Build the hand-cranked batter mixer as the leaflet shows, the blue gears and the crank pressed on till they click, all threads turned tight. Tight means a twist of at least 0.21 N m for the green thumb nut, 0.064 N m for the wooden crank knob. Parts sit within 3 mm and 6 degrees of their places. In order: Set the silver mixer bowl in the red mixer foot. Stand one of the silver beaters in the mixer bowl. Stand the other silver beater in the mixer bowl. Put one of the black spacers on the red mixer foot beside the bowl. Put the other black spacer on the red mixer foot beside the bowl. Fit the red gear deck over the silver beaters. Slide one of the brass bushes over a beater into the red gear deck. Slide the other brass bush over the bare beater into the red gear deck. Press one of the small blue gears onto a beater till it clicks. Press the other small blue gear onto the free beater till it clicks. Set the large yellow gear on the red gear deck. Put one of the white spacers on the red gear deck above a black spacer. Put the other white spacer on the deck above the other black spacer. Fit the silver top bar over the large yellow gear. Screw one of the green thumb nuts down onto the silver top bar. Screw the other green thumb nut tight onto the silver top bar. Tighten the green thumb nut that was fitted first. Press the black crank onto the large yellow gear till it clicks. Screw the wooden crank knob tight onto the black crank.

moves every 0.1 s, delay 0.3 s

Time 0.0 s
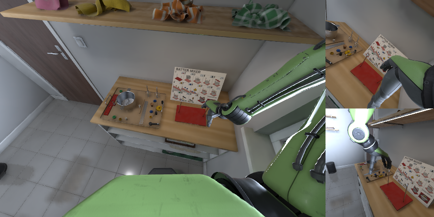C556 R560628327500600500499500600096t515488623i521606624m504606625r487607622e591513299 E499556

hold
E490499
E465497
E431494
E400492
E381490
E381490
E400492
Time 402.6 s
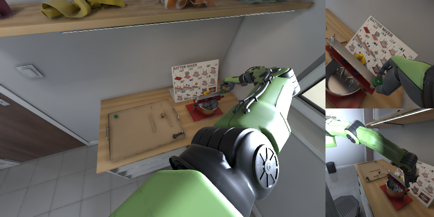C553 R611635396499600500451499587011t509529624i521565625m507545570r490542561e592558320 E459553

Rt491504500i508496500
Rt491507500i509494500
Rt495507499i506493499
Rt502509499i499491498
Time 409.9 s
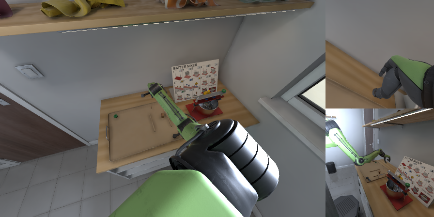C552 R476651402496598520476480595026t515519624i515575625m506544574r490540566e529620312 E459553

R490521494494499499500
R492517494496499499500
R495511496
hold
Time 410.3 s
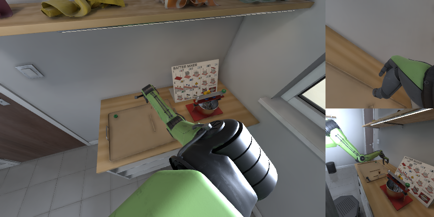C552 R467663399499600504473496596026t515519624i515575625m506544574r490540566e517618313 E459553

R500500500500500500500
hold
B500500501
B500500509
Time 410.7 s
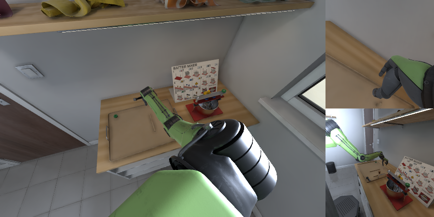C552 R464668397500600500472500596026t515519624i515575625m506544574r490540566e514618313 E459553

B500500525
R499500499 B500500544
R497500499 B500500558
B500500567
B500500571
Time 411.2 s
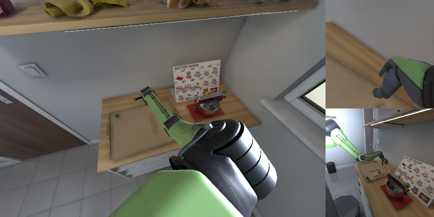C552 R464668397500600500472500596026t515519624i515575625m506544574r490540566e514617313 E459553

R500499500500500500500 B500500569
B500500560
B500500547
R501500500 B500500530
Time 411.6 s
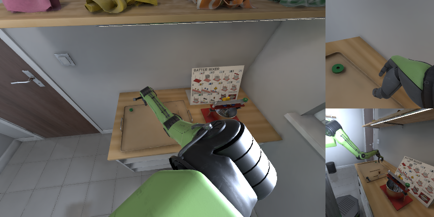C552 R464668397500600500472500596026t515519624i515575625m506544574r490540566e514617313 E459553

B500500513
R502500500
hold
hold
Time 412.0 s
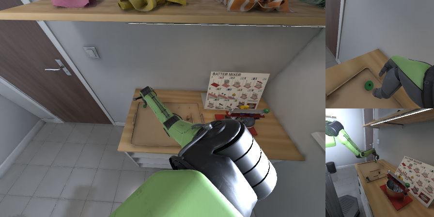C552 R464668397500600500472500596026t515519624i515575625m506544574r490540566e514617314 E459553

hold
R499501499
R499509498500499500500
R498517496500498500500
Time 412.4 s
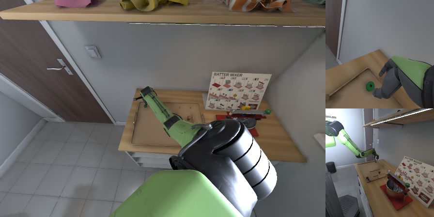C552 R464668397500600500472500596026t515519624i515575625m506544574r490540566e514617313 E459553

R498521496500498500500
R499519498500498500500
R500515500
R500511501
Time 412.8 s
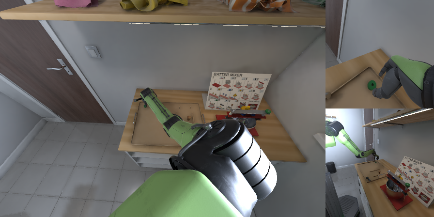C552 R464671396500600500471500596026t515519624i515575625m506544574r490540566e514618313 E459553

hold
R500502500
hold
Rt500506500i500495500
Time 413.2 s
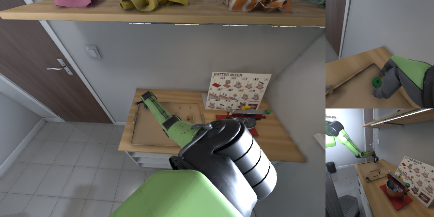C552 R464678396500600500469500595026t515519624i515575625m506544574r490540566e513618313 E459553

hold
Ri500495500
Rt500504500i500495500
Rt500504500i499495500
Rt500504500i499495500
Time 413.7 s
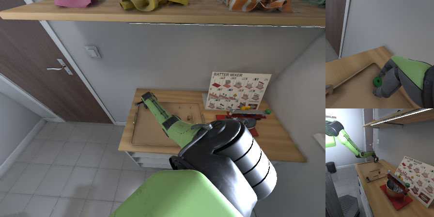C552 R464678396500600500469500595020t515523624i515572625m506544574r490540566e513618313 E459553

Rt500499500i500497500
Rt500504499i501495499
Rt501508498i502492498m500500497r500500497
Rt501509498
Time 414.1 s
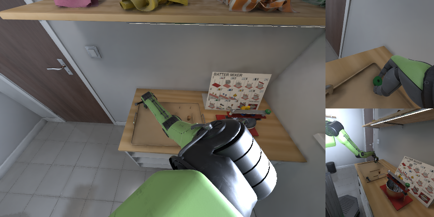C552 R464678396500600500469500595014t515526625i515568626m506544574r490540566e513618313 E459553

Rt501510498i501492498m500500497r500500497
Ri500492498m500500497r500500497
Rm500500497
Ri501491498m500500497r500500497
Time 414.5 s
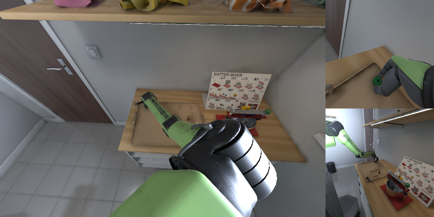C552 R464678396500600500469500595013t515527624i516566625m506544572r490540563e513618313 E459553

Rm500500497r500501497
Rt501510498m500500497
Ri501490497m500500497r500501497
Rm500500497
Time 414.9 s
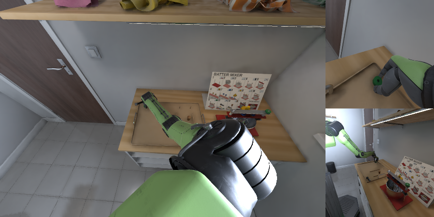C552 R464678396500600500469500595012t515527624i515566625m506544568r490540560e513618313 E459553

Rt500511497i501489497m500501498r500501498
Rt501511497m500501498
Rt501512497r500501499
hold
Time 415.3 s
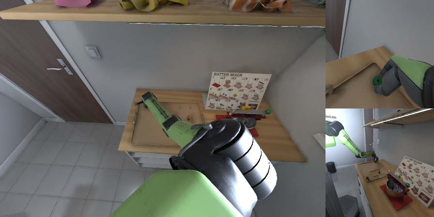C552 R464678396500600500469500595012t515527624i515566625m506544564r490542557e513618313 E459553

R500499501i502489497
R500496501t501512497i502488497e500496500
R500490500e500490500
R500483499t501513497e500483500
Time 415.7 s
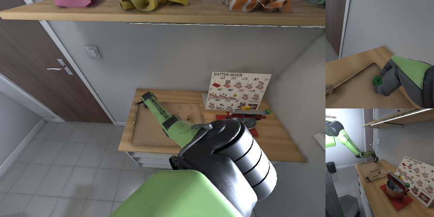C552 R464678396500600500469500595012t515528624i515566625m506545562r490543555e513618313 E459553

R500477499e500479500
R500471500t501513496i502487496e501478500
R500473500e501478500
R500476500t501513496e500478500
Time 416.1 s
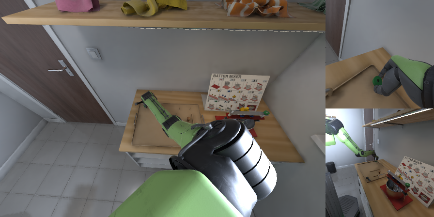C552 R464678396500600500469500595012t515528624i515566625m506545562r490543555e513619313 E459553

R500479500e500478500
R499478500e500478500
R499478500e500478500
R500479500e500478500
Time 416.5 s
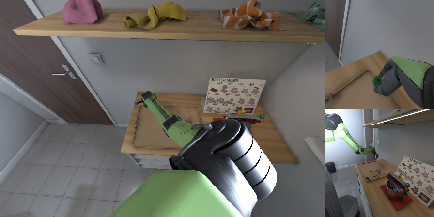C552 R464676396500600500469500595012t515528624i515565625m506545562r490543555e513619313 E459553

R500478500e500478500
R500479500e500478500
R500478500e500478500
R500480500e500478500
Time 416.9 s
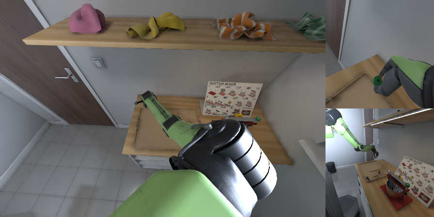C552 R463677396500600500469500595012t515528624i515565625m506545562r490543555e513619313 E459553

R500483500e499478500
R500491499e499484500
hold
hold
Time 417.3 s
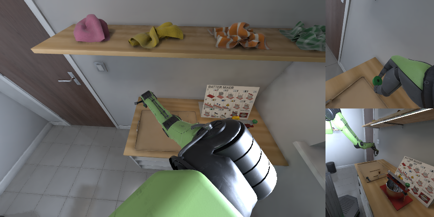C552 R464677396500600500469500595012t515528624i515565625m506545562r490543555e513619313 E459553

hold
hold
R500499500
R507497501502500500500
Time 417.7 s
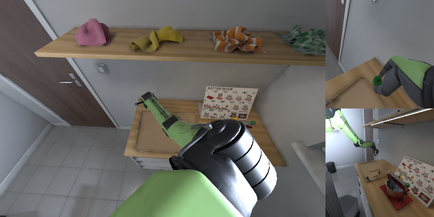C552 R464679396500600500469500595012t515528624i515565625m506545562r490543555e512617313 E459553

R520494504504502499500
R535492505506504499500
R546492504507505499500
R553494501509504499500
R555495499510502499500
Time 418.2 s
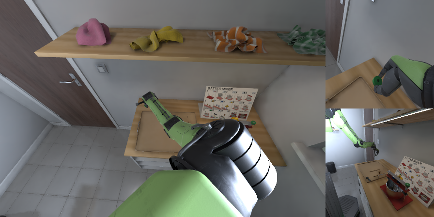C552 R467677397500600502470498595012t515528624i515565625m506545562r490543555e516619312 E459553

R555496497511500499500
R555496496512498499500
R555496495512496499500
R555496493512493499500
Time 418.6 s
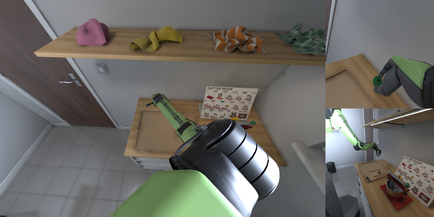C552 R487675398502599514475487596012t515528624i515565625m506545562r490543555e534623307 E459553

R554495492511489498500
R551495491510486498500
R546494490508484499500
R542495489506483499500
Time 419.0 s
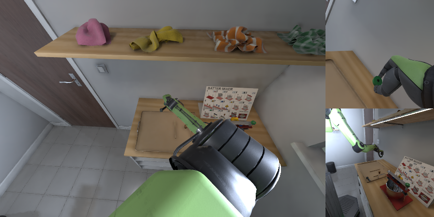C552 R509673397502595531470471591012t515528624i515565625m506545562r490543555e559621301 E459553

R539495488503483498500
R537495488501483498500
R536494487500482498500
R536494486498482497500
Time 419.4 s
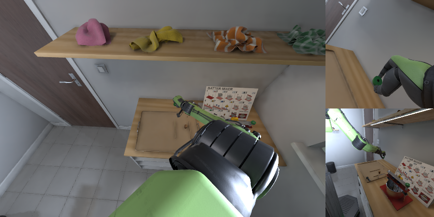C552 R529671393496591542451462578012t515528624i515565625m506545562r490543555e581608298 E459553

R537494485497482497500
R538493485496483497500
R541492485494483496500
R543491485493484495500
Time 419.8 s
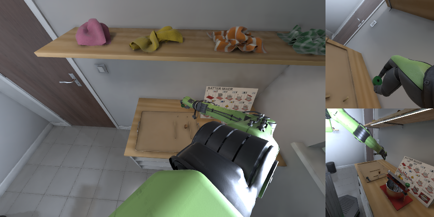C552 R544668388488591540432463563012t515528624i515565625m506545562r490543555e593592301 E459553

R546490484493485495500
R548490483493487495500
R549489482492489495500
R549489481492491495500
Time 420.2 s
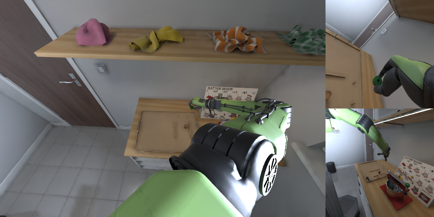C552 R560666382485594530417472547012t515528624i515565625m506545562r490543555e597578306 E459553

R548489480493492495500
R549489478493493494500
R547489476493495494500
R545490475493496494500
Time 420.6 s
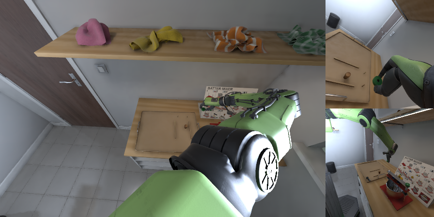C552 R580662374488598518408482535012t515528624i515565625m506545562r490543555e598570310 E459553

R541492473493497494500
R536493473494497495500
R526497476495498496500
R515503481496500497500
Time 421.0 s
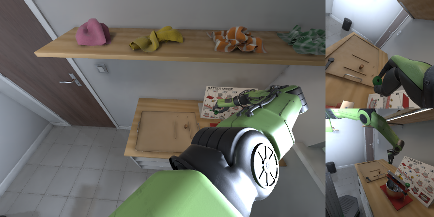C552 R600657365494599508405492529012t515528624i515565625m506545562r490543555e599566310 E459553

R505508488497503499500
R501509495498506499500
R499507499499506500500
hold
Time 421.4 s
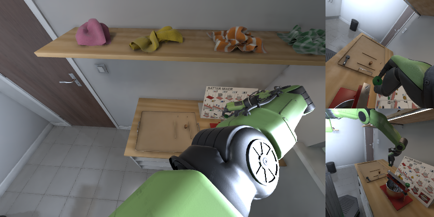C552 R612656355500600501404500527012t515528624i515565625m506545562r490543555e600565308 E459553

hold
R500500500
hold
R500502500500502500500
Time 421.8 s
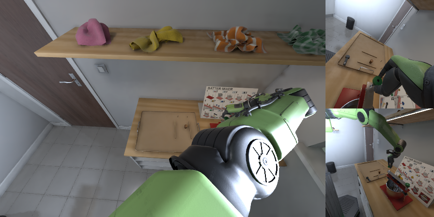C552 R612659353500600499406500533012t515528624i515565625m506545562r490543555e601566306 E459553

R501505500500505500500
R501508500500508500500
R502510500500510500500
R501510500500510500500
R501510500500509500500
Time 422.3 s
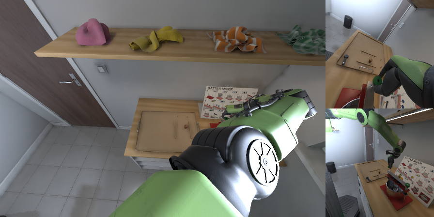C552 R612661353500600499407500538012t515528624i515565625m506545562r490543555e601567306 E459553

R500508500500508500500
R500507500500506500500
R500504500500504500500
R500502500
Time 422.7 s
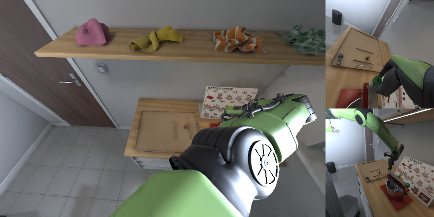C552 R613665354500600499413500550012t515528624i515565625m506545562r490543555e602569303 E459553

hold
hold
hold
R500502500500502500500
R500505500500505500500
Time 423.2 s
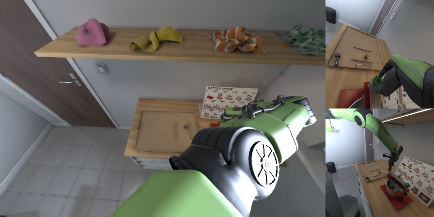C552 R613666354500600499416500554012t515528624i515565625m506545562r490543555e602571302 E459553

R500506500500506500500
R500504500500505500500
R500502500
hold
hold
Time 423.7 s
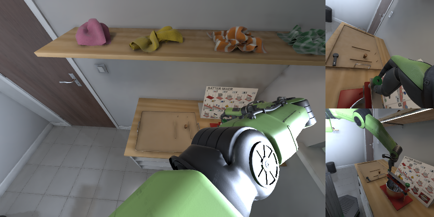C552 R613668354500600499419500558012t515528624i515565625m506545562r490543555e602572301 E459553

Rt501508498i501493498m500500501r500500501
Rt500496500i500504500m500500502r500499502
Rt498495500i502505500m500500503r500499503
Rt493497500i507503500
Rt487502500i512498500m500500502r500500502
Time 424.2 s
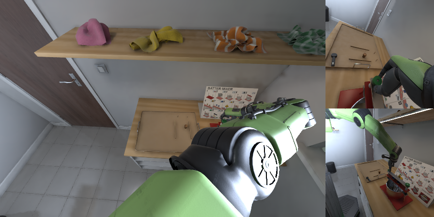C552 R613668354500600499420500560012t515528624i515565625m506545563r490543556e602572301 E459553

Rt485507500i514493500m500499502
Rt490509500i510492500r500500501
Rt499511500i502490499m500500502r500500501
Rt508513499i494487497
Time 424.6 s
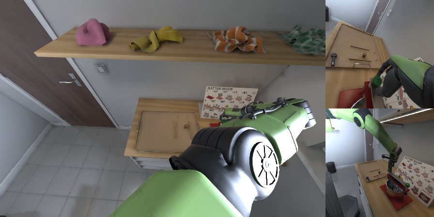C552 R613669354500600499420500560016t505525624i525568625m506545566r490542559e602572301 E459553

Rt512514498i491484495r500500501
Rt512507499i492487496
Rm500500501
Rt512507498i493488495
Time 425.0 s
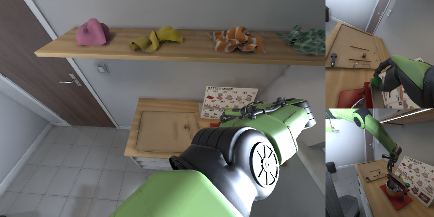C552 R613668354500600499420500560001t502536624i530561625m506545568r490542560e603572301 E459553

Rt512508497i493487494r500499501
Rt512510496i492487494
Rt513511496
Ri494486495
